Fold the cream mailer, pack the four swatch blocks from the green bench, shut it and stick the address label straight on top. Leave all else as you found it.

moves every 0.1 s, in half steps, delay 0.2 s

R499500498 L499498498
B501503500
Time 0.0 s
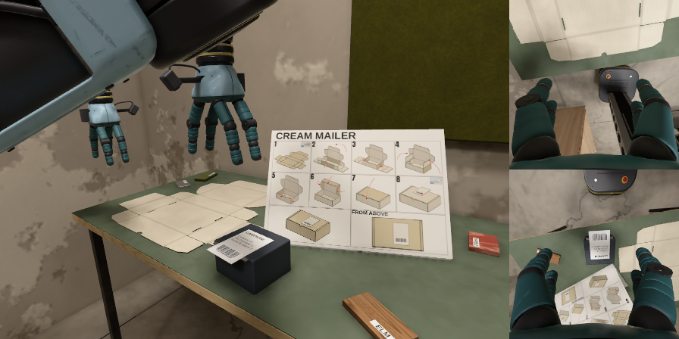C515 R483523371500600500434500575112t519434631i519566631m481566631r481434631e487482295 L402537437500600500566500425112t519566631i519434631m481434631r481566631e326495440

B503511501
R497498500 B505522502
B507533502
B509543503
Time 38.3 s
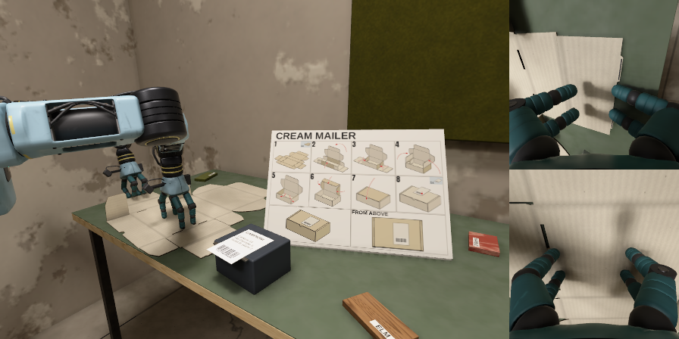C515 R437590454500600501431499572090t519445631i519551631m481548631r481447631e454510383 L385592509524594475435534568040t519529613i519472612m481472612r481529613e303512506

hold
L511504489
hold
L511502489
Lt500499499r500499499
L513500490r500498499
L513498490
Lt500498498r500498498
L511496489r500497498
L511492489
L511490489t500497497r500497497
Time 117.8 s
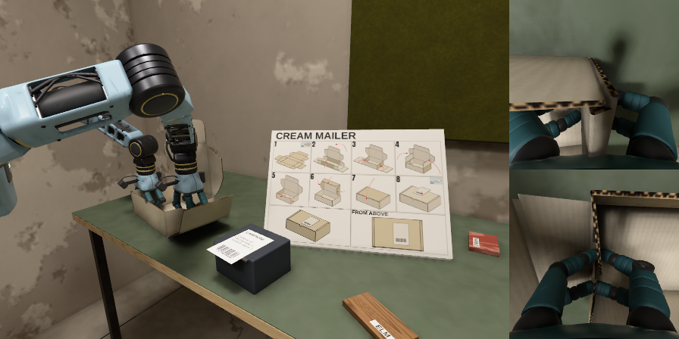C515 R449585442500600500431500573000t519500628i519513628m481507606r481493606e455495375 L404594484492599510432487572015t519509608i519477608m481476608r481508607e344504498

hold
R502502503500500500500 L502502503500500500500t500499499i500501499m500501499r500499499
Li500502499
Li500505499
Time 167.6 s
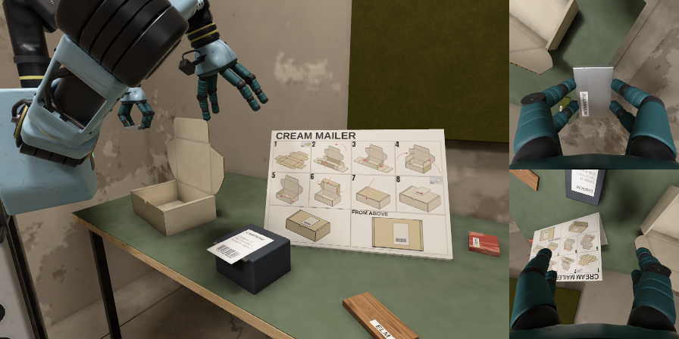C515 R486508410531593520418516554112t519434631i519566631m481566631r481434631e467483327 L390526521500600500402500519044t519529630i519469630m481470631r481530631e322505525

hold
hold
hold
L498498496
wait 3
L513522461500516500500
L527546425500532500500
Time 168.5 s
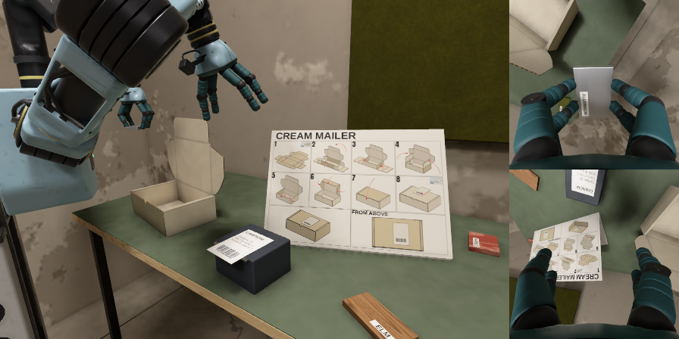C515 R486508410531593520418516554112t519434631i519566631m481566631r481434631e467483327 L390526520500600500402500519044t519529630i519469630m481470631r481530631e322505525

L537562399500542500500e523474507
L542568390500546500500e539470513
L545568390499548499500e552458514
L549568391499548499500e570440512
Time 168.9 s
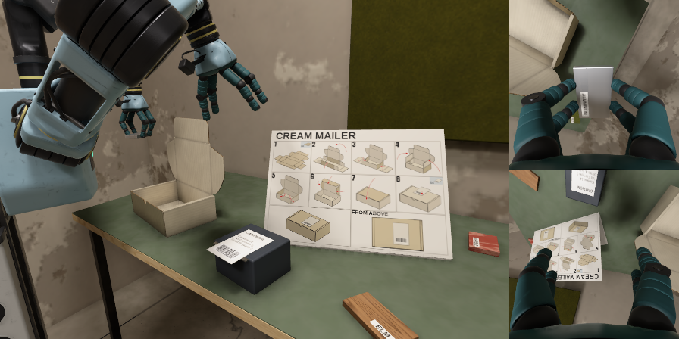C515 R486508410531593520418516554112t519434631i519566631m481566631r481434631e467483327 L395533509499600501407499536044t519529630i519469630m481470631r481530631e324502526

L556564395497548497500e591424506
L565562397497548497500e613418499
L575558404497544497500
L580558408497538497500
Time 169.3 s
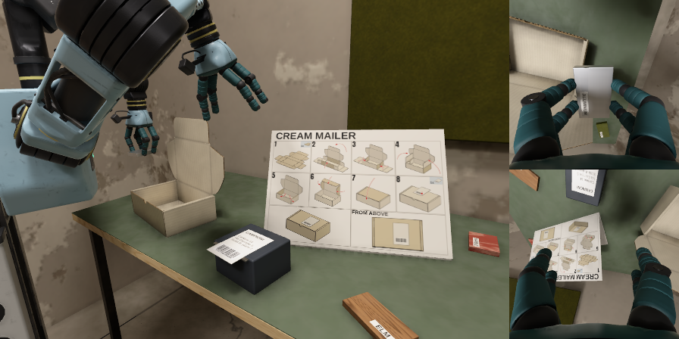C515 R486508410532593520418516555112t519434631i519566631m481566631r481434631e467483327 L405546489499600502422498563044t519529630i519469630m481470631r481530631e341488528

L577566416497526497500
L567574428e633482471
L543556452497506497500
L520530475
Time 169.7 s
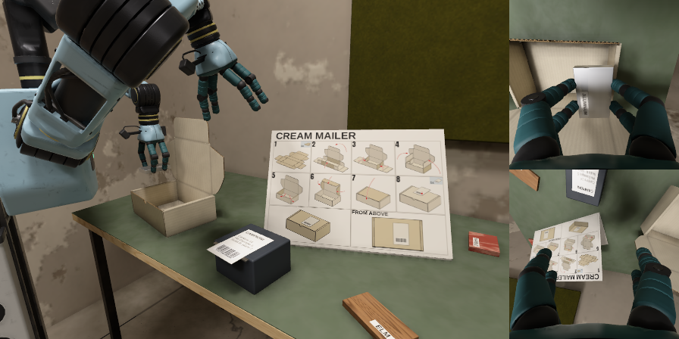C515 R486508410531593520418516555112t519434631i519566631m481566631r481434631e467483327 L419558474499600502435498576044t519529630i519469630m481470631r481530631e367480524

hold
hold
hold
hold
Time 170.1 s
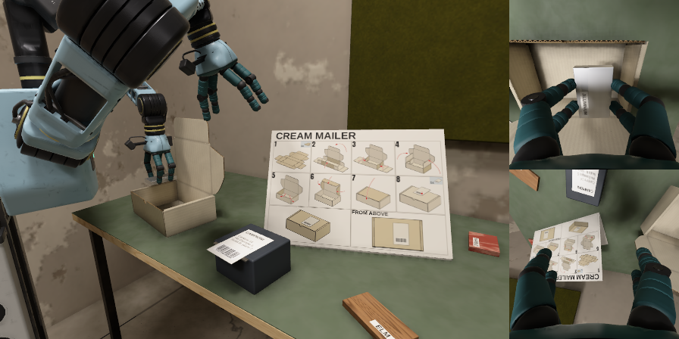C515 R486508410531593521418516554112t519434631i519566631m481566631r481434631e467483327 L422562471500600501435499576044t519529630i519469630m481470631r481530631e372480522

hold
hold
L499498501
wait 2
L499500501
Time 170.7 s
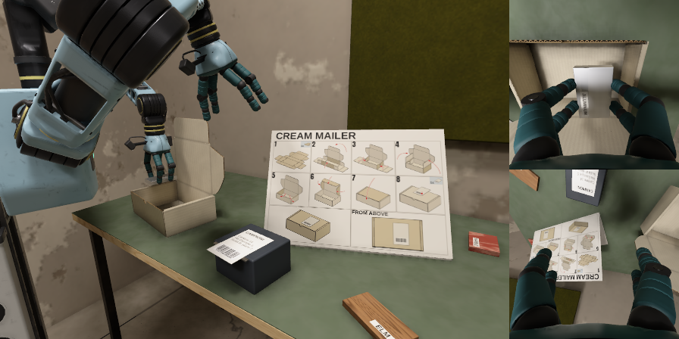C515 R486508410531593521418516554112t519434631i519566631m481566631r481434631e467483327 L422562471500600500435500576044t519529630i519469630m481470631r481530631e372480522

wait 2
L497498500
L497522500
L497566497
L497606497e551534500
